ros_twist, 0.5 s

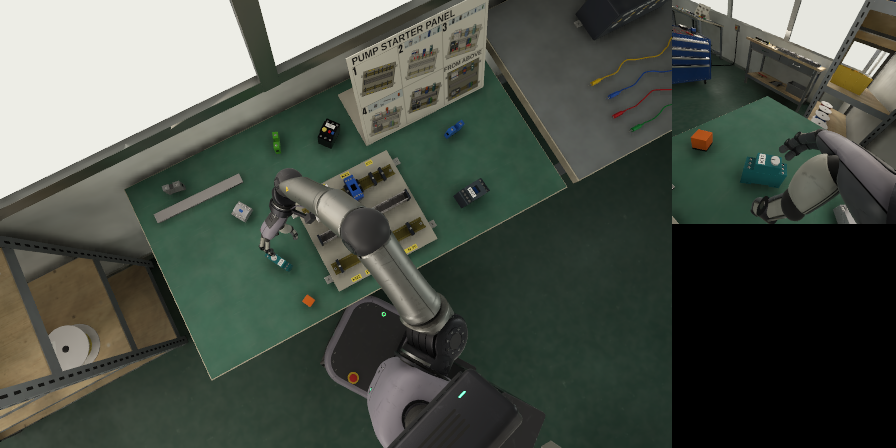R 480 -187 116, -40 23 -89, 51 86 -1, 60, tips 13 3 104, 20 75 105, 5 75 105, -8 34 56. Base. Camera 297 -139 1204, 7 -15 -99, -89 -45 0

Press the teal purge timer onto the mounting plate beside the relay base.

twist: {linear: {x: 0.009, y: 0.056, z: -0.029}, angular: {x: 0.06, y: 0.16, z: 0.55}}
gripper: {position: 0.060}
thumb: {thumb_x: 0.000, thumb_y: 0.000, thumb_z: 0.000}
index: {index_x: 0.000, index_y: 0.000, index_z: 0.000}
middle: {middle_x: 0.000, middle_y: 0.000, middle_z: 0.000}
ring: {ring_x: 0.000, ring_y: 0.000, ring_z: 0.000}
cmd_vel: {linear: {x: 0.000, y: 0.000}, angular: {z: 0.000}}
